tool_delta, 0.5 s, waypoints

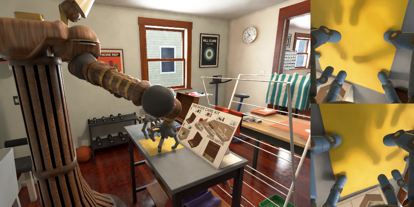R 39 502 999, -16 92 36, 39 -27 88, 115, tips 0 -67 179, 67 0 179, 0 67 179, -68 2 179. L -16 502 1122, 16 92 -36, -91 28 30, 115, tips 0 68 178, 67 0 179, 0 -67 179, -68 -2 179. Base. Camera 539, -1 22 98, 100 3 0

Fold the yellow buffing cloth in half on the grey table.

R495497503499500499484t500508500i491500500m500490500r508498500 L495503503501500501484t500493500i491500500m500509500r508502500 B500500500
